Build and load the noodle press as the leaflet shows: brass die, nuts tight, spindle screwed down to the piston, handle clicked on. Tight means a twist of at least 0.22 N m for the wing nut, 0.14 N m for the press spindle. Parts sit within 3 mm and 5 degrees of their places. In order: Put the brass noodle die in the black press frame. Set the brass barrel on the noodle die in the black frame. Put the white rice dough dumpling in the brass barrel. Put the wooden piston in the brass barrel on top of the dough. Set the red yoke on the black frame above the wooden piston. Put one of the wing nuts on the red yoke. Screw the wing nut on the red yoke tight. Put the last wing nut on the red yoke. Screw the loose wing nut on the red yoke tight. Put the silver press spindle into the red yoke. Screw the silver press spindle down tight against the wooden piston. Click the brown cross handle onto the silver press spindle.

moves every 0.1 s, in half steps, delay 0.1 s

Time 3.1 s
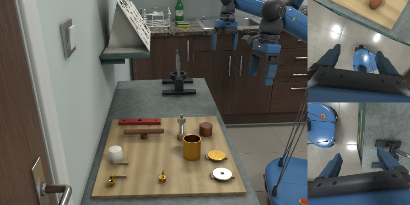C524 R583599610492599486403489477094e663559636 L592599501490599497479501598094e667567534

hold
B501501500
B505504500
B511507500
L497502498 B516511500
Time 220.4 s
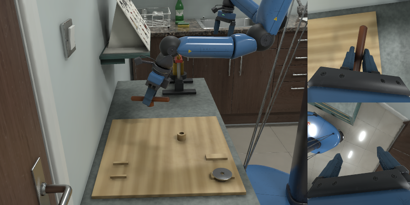C524 R596600687485599502443489581094e647570623 L494621517462592510533503594025e595565519

L539458595498530496500
L537458594501530496500
L536460596501530496500
L534460599501530496500
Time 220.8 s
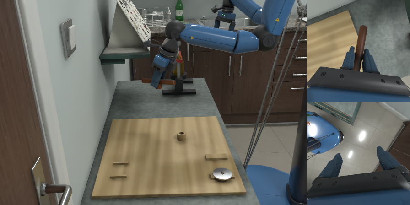C524 R596600687485599502443489581094e647570623 L502611537468593517554503584025e600567523

L533460600501532496500
L530460601502532497500
L528462600502532497500
L527462601501532498500
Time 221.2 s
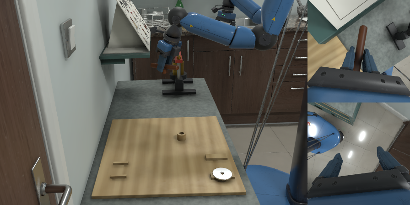C524 R596600687485599502443489581094e647570623 L510603559475594524572502569025e601567527

L527462601503534499500
L527464601504534498500
L525464600504532498500
L524464602506532499500
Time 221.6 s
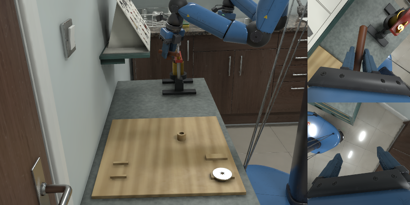C524 R596600687485599502443489581094e647570623 L516595581482594531587500549025e597565533

L524466602506530499500
L524468602504530501500
L526470603506530502500
L527474604507530500500
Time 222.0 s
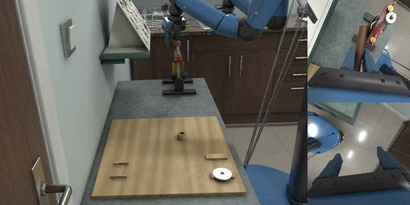C524 R596600687485599502443489581094e647570623 L521588604490592537596499528025e591562541

L527478604507528500500
L527482601508526503500
L523488589508522503500
L522494574506518502500
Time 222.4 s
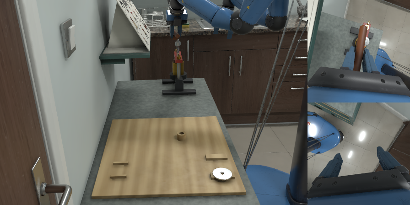C524 R596600687485599502443489581094e647570623 L527584626497591542600500507025e587557552

L515496549504512501500
L509498526503506499500
L503498509
L501498503502502501500
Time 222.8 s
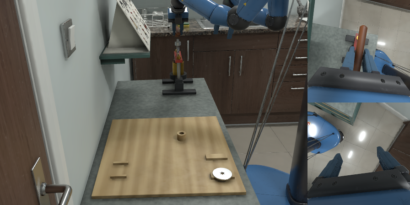C524 R596600687485599502443489581094e647570623 L530583636501589545600499499025e586554557

hold
hold
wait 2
L501500498
L503502499
